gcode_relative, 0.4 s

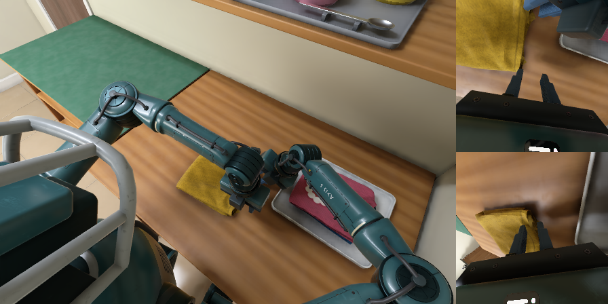R 476 -121 842, 0 49 -87, -6 -87 -49, 23. L 355 -130 891, 8 -1 -100, -6 -100 0, 36. Base. Camera 105 -229 1492, 51 30 -81, 49 -87 -1

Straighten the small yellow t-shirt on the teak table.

T1 G91 G1 X6.3 Y-5.4 Z13.7 A-9.4 B0.6 C-3.0 S32.7
